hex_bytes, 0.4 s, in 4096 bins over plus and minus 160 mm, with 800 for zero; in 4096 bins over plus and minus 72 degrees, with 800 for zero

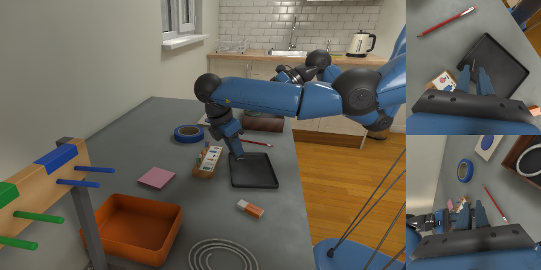R 195 271 780, -76 65 -2, 55 67 50, 14. L 101 361 637, 38 90 21, 48 0 -88, 20. Camera 409, 0 44 90, 100 0 0

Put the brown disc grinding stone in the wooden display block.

8007FF801800800800DA37EA80588B8068027F2D1F
